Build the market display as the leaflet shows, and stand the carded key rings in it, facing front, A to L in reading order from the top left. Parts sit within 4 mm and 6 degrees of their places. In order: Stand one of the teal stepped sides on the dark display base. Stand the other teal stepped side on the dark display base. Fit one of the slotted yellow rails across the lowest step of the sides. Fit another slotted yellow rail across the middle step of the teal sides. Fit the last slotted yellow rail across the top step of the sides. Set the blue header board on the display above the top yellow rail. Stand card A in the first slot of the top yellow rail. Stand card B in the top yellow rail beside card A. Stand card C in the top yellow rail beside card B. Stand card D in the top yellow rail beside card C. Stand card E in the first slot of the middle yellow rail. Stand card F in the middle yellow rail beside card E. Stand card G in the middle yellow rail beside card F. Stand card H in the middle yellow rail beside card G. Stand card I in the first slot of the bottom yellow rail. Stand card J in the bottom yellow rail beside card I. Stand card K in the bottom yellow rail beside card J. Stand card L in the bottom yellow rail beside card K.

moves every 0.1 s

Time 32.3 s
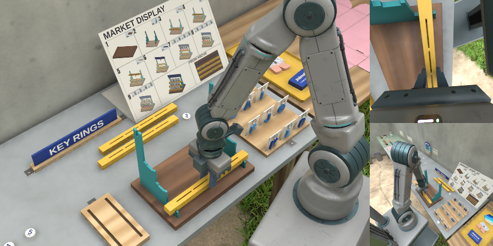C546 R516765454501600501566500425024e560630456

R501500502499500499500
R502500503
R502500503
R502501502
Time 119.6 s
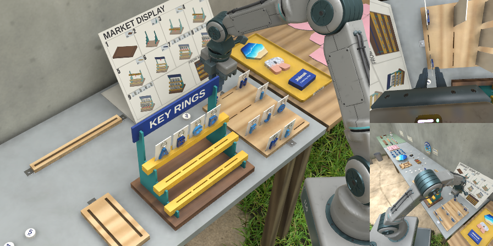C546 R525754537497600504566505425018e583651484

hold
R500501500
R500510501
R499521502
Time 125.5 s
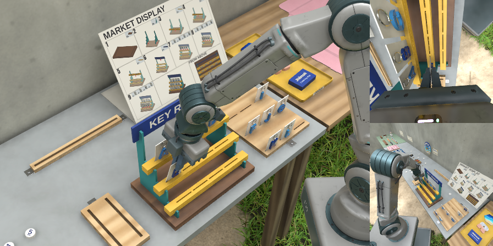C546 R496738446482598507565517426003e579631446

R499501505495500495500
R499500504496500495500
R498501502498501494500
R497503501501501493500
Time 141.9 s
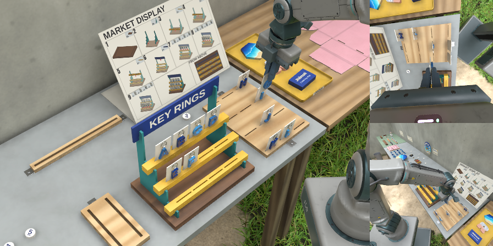C546 R557721508490599507566512426003e605624437

R460504456500500504500
R460505456500500504500
R460505456501500503500
R459504457501499503500
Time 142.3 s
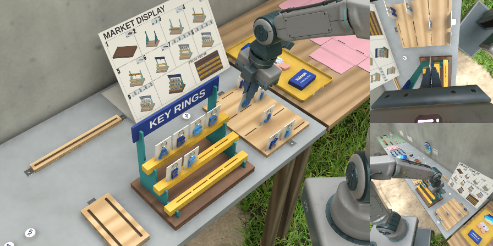C546 R541723490485599508565516426003e602624429

R459505457500499503500
R460506457500500503500
R461509457500500503500
R464515461500500503500
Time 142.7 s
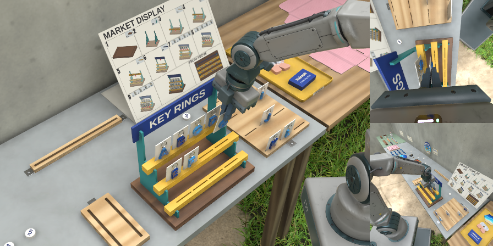C546 R525726473482598509565519426003e601624428

R470522467e491504526
R479527478500500502500e490505531
R489526488
R496517495
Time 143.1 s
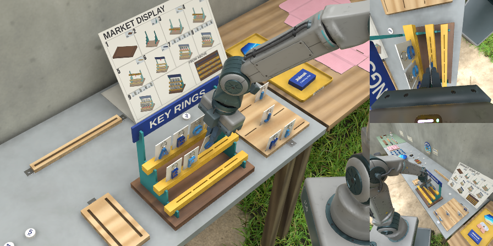C546 R517736466480597509564520426003e597625438

hold
R500500500
hold
hold
R500501501
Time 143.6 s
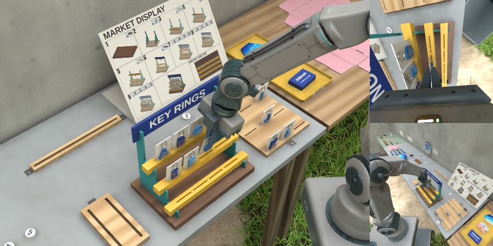C546 R517736465480597509564520426003e596626440

R500504501
R500506500
R501506499
R502504498
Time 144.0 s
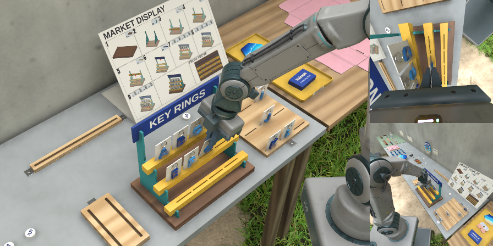C546 R517738465479597509564521426003e595626441

R503502498500500499500
R501501499498500498500
R499500502496500497500
R499501504495500496500
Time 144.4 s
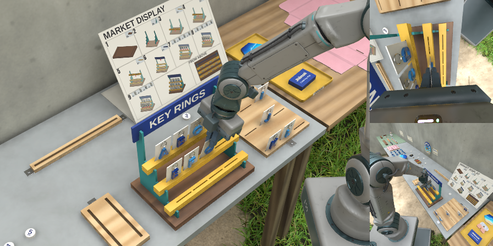C546 R518739465482598506565516426003e595626443

R499501505495500495500
R499500504496500495500
R498501503498500494500
R497502501500500493500
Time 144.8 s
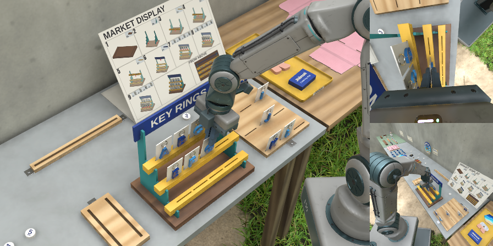C546 R517739467490599501566508425003e593628449

R496503500502500493500
R496502499502501495500
R496503499502501496500
R497503499
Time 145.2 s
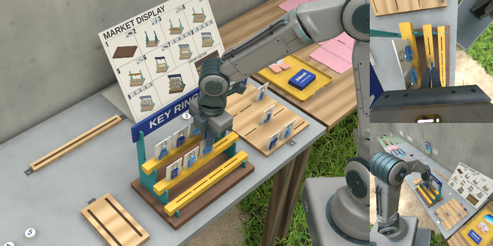C546 R516740467497600503566505425003e588630452

R498503500501500499500
R500502500
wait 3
R500500500
hold
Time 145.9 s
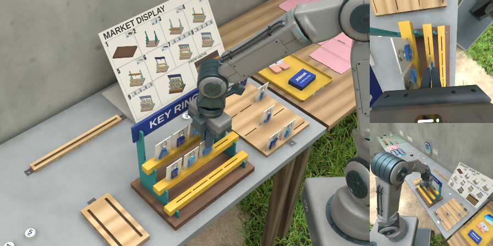C546 R516741466498600504566504425003e587631452

hold
hold
R500500500500500500515
hold
hold
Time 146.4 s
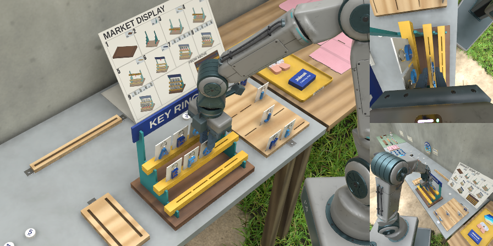C546 R516741466498600504566504425018e587631452

hold
R500497500
R501483499
R502468499
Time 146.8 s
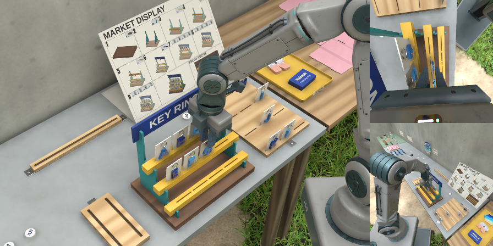C546 R516737466498600504566504425018e588630451

R505459503
R508460509
R516466522
R525475532
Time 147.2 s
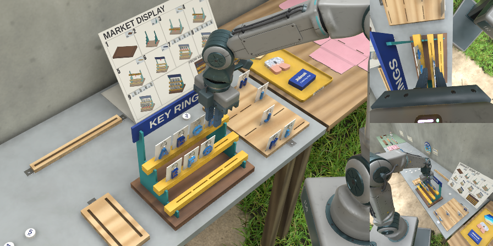C546 R520722472498600504566505425018e595626441

R532486541
R533496545
R533504546
R531507547
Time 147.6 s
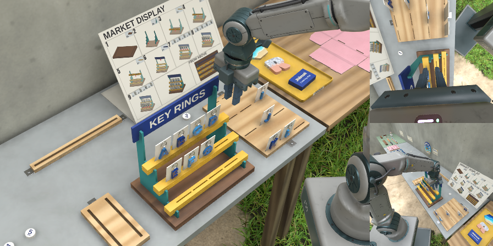C546 R532720487498600504566504425018e599625439

R529508548
R526509549e507506527
R523509551e507508532
R520509552e507510535
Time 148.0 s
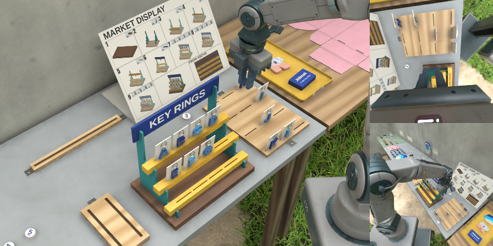C546 R544724509498600503566504425018e602627449

R515509554
R511509554501500500500
R508509555
R506509555
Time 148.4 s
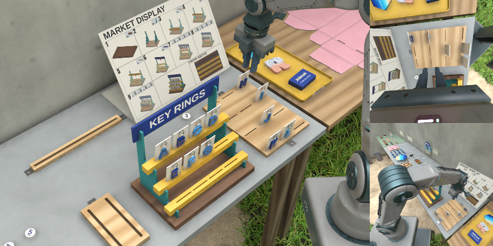C546 R549727530498600504566504425018e603634465

R504513555
R503517553
R501525548
R501532543e497532538
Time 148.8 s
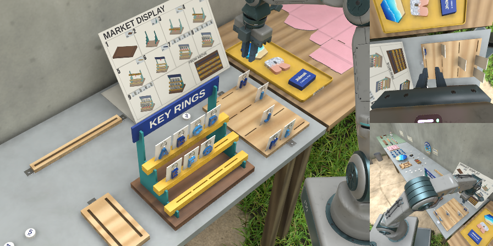C546 R550735551498600504566504425018e602644481

R500540533
R500542522501500501500
R499537511
R499529504
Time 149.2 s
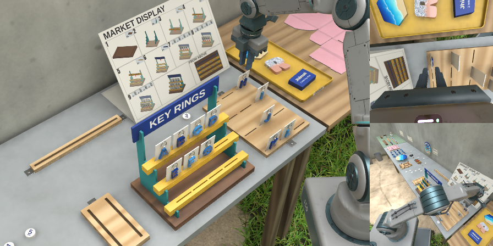C546 R550749559497600504566505425018e600655493

R500517501
R500507500
hold
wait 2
R500511501
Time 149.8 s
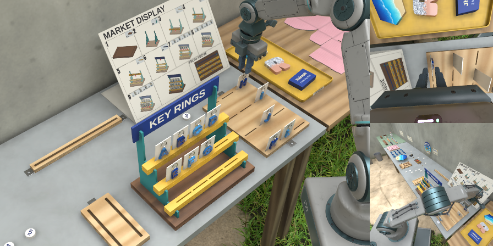C546 R550754559497600504566505425018e600657494

R499522501
R499524501
R499516500
hold
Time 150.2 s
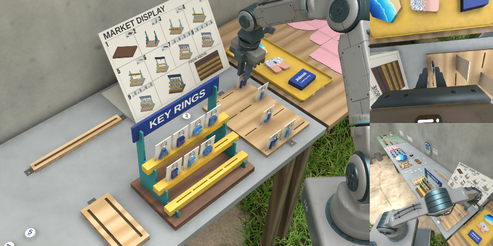C546 R550761560497600504566505425018e599660497

hold
R500500500
R500500500500500500482
hold
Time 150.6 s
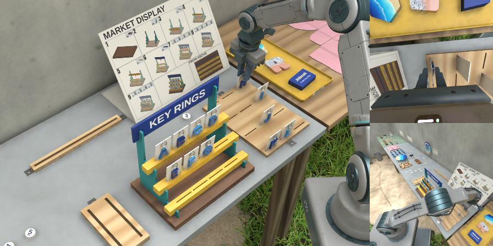C546 R550762560497600505566505425007e599660497

hold
hold
R500498500
R500493500
R501489499
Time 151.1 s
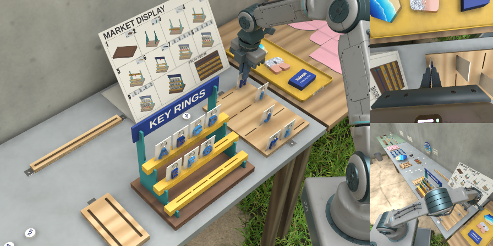C546 R550761560497600504566505425003e599660496

R501487499
R501481499
R500471498
R501461492
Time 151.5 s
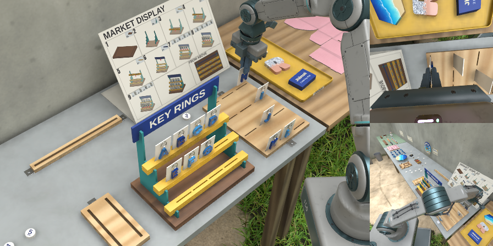C546 R550753559497600504566505425003e600656494

R502454483500500501500
R503455472500500502500
R505461461500500502500
R505471453501499503500e515467459
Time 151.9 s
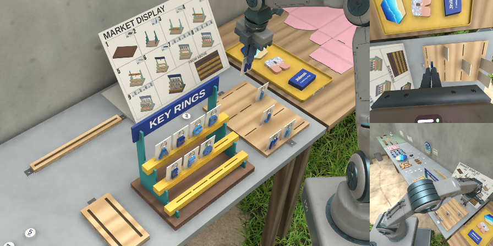C546 R551736549495600505566507425003e603644481

R504480448
R503486445500500503500
R500489444500500503500
R497491444500500504500
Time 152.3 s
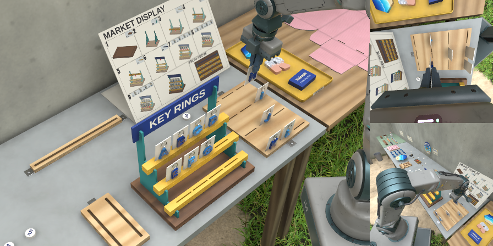C546 R552730528491599507566511425003e607632463

R493491444500500504500
R487491446500500503500
R482491447500500503500
R478491449500499503500
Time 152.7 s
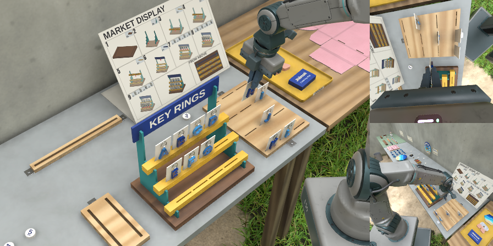C546 R548727509487599507565514425003e605626443

R475491450500499503500
R472494451500499503500
R469499451500500503500
R471509456500500503500
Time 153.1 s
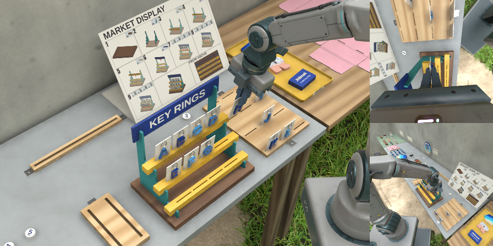C546 R536724486482598508565518426003e602623428

R475520464
R483528476500500501500
R490529488500500501500
R496522495e499503525
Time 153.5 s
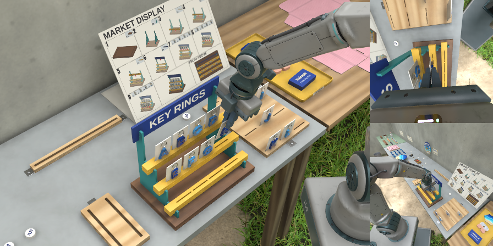C546 R528733475480598509565519426003e600624433

R499512498
R500503500
hold
hold
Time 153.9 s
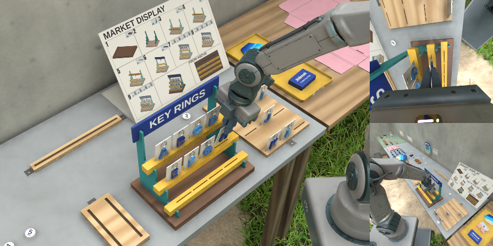C546 R528736475480598509565520426003e601625437

hold
R500502500
R500505500
R500506500
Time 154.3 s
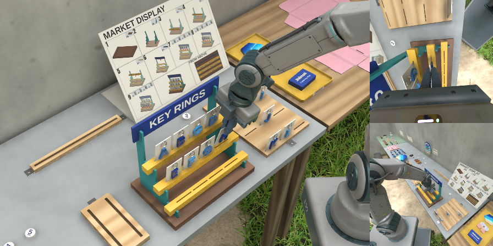C546 R528737475480598509564520426003e600625438

R502505499
R503502497
R502502497499499499500
R499501501497500497500
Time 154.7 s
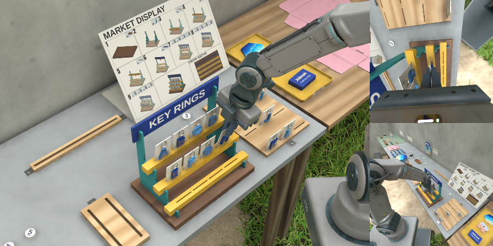C546 R529739474481598508565519427003e600625438

R498501503495500496500
R499501504495500495500
R500500505496500495500
R499500504498500495500
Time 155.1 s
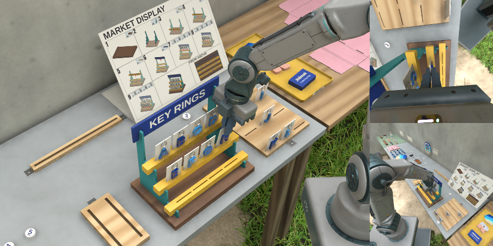C546 R528739476487599502566510425003e599626446

R498501502500500494500
R496502500501501493500
R496503500502501494500
R495503500502501495500
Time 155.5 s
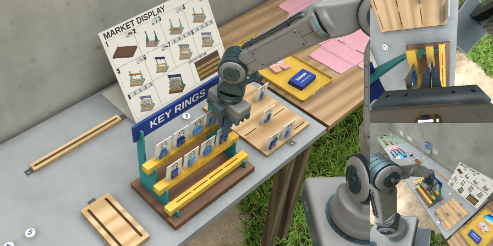C546 R527739476495600503566505425003e596628450

R496503499502500497500
R497504499
hold
R500501500
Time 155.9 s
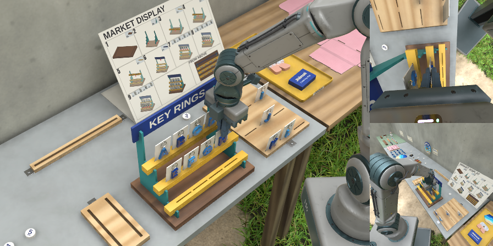C546 R526740476498600504566505425003e594629451

R500501500
hold
hold
R500501500500500500515
hold
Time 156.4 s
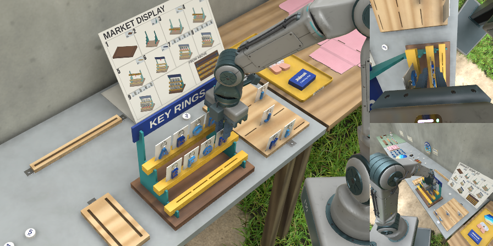C546 R526741476498600504566505425018e594629451

hold
hold
R501494500
R501478499
R502462500
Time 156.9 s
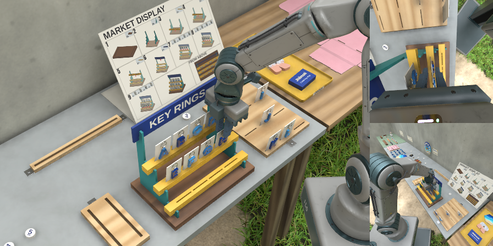C546 R526739476498600504566504425018e595628449

R504455504
R508461514
R516474530
R523489543
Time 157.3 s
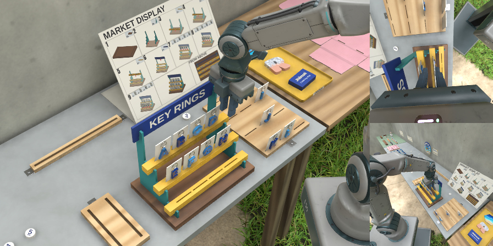C546 R530722481498600504566505425018e599625439

R526503550
R526513551e508507530
R526518550e509509535
R527520550
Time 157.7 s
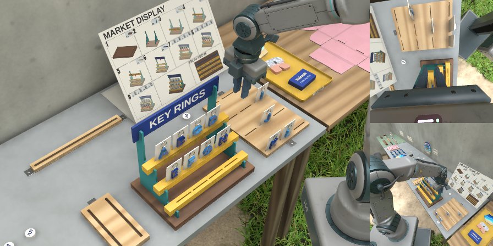C546 R541726501498600504566504425018e603627449

R526520549
R525519550
R526519550
R526520549
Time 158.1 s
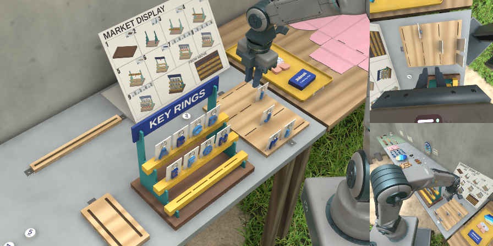C546 R550733518498600504566504425018e606633463

R525522548
R523525545
R521530540501500500500e510522534
R516533530
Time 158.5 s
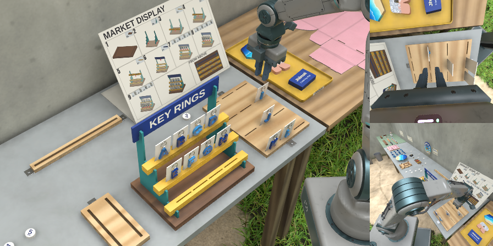C546 R561744539498600504566504425018e609641477

R510531519
R504525509
R501513503
hold
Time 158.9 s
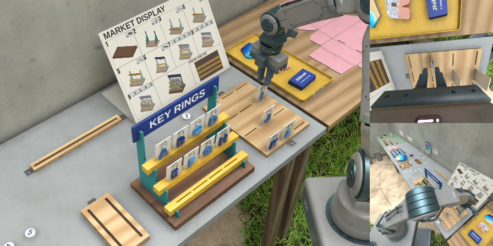C546 R564754544498600504566504425018e610646484

hold
hold
hold
R500511500
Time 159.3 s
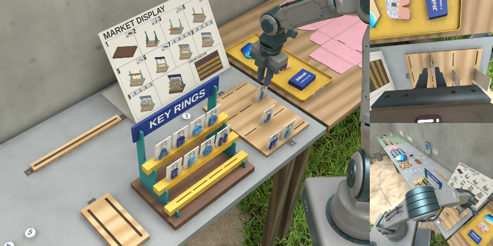C546 R564754544498600504566505425018e610646484

R499522501
R499524501
R499516501
R500507500
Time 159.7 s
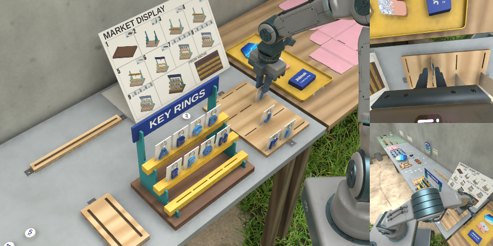C546 R563762544498600504566505425018e609649488

hold
hold
R500500500500500500482
hold
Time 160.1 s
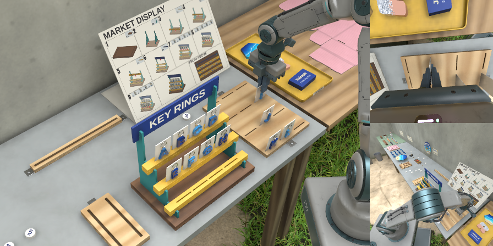C546 R563762544498600504566505425004e609650488

R500500500
hold
R500499500
R500495499
R500490499
R501487499
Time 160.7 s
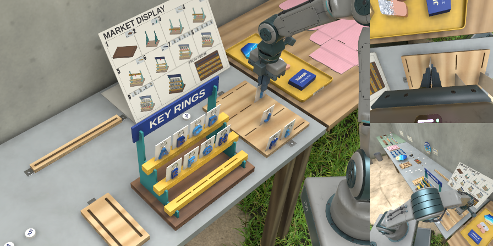C546 R563760544498600504566505425003e609649487

R501486499
R500478495
R500469488
R501465474500500501500
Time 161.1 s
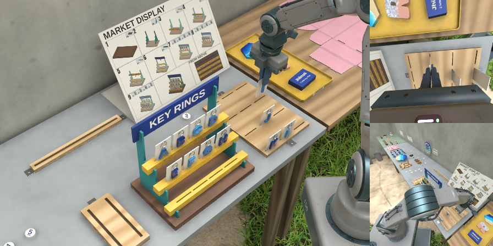C546 R564752542498600504566505425003e610644482

R502467462
R502474452500500502500
R501482447
R500489444500500502500
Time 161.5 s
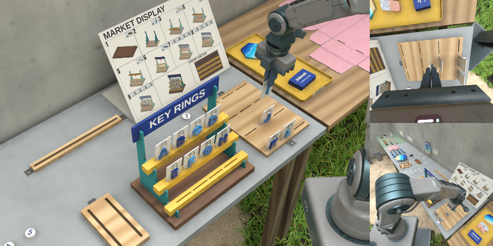C546 R564741525496600505566507425003e611633464

R498492443500500502500
R497494443500500502500
R495495444500500502500
R491495444500499503500
